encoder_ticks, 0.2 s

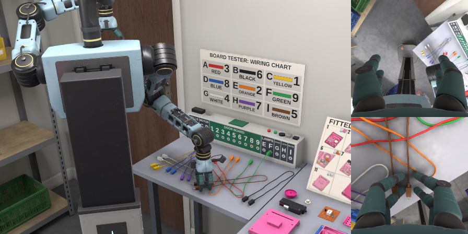R joints 49 -14 146 119 -18 -71 36, 47 -368 15, -1 0 -100, -100 -5 1, 16, tips 19 -16 131, 19 16 130, -19 16 131, -19 -16 131. L joints 121 9 -91 82 -60 98 -15, 410 -30 530, 0 0 -100, 0 -100 0, 112, tips 19 66 131, 19 -66 131, -19 -66 131, -19 66 131. Torso joints 863. Base. Camera -1314 -152 936, 91 -8 -40, -11 -99 -5
2606,1886,3704,3403,1842,1236,2461,16,19,-16,131,19,16,130,-19,16,131,-19,-16,131,3427,2151,1016,2977,1366,3167,1873,112,19,66,131,19,-66,131,-19,-66,131,-19,66,131,863,0,0,2048

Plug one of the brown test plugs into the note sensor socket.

2607,1886,3704,3406,1841,1231,2460,9,19,-11,131,19,13,131,-19,12,131,-19,-11,131,3427,2150,1016,2975,1366,3167,1873,112,19,66,131,19,-66,131,-19,-66,131,-19,66,131,863,0,0,2048
